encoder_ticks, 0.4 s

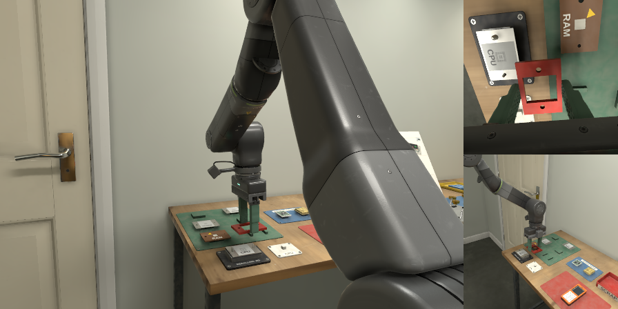R joints -12 46 78 -3 59 -90, 598 37 879, -5 -6 -100, 97 24 -6, 53. Torso joints 426. Camera -103 189 1177, 98 -14 -17, -14 -99 3
1911,2568,2940,2011,2722,1024,53,426

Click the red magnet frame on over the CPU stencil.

1877,2502,3081,2040,2614,1045,43,426
